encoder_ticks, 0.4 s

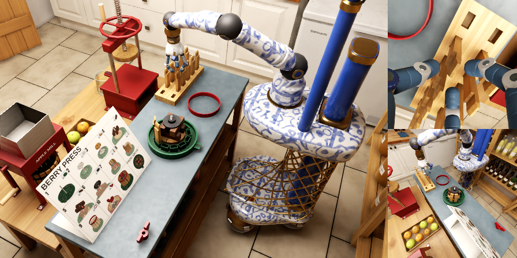R joints -33 53 -51 79 40 72 -17, 589 36 177, -8 0 -100, 99 -8 -8, 32, tips 0 -24 146, 20 12 147, -21 12 146. Torso joints 579. Base. Camera -34 1184 1164, 28 -61 -74, -90 -43 1
1671,2652,1467,2942,2505,2872,1857,32,0,-24,146,20,12,147,-21,12,146,579,0,0,2048

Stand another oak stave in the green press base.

1677,2653,1473,2944,2500,2865,1832,32,0,-24,147,20,12,147,-20,12,147,579,0,0,2048
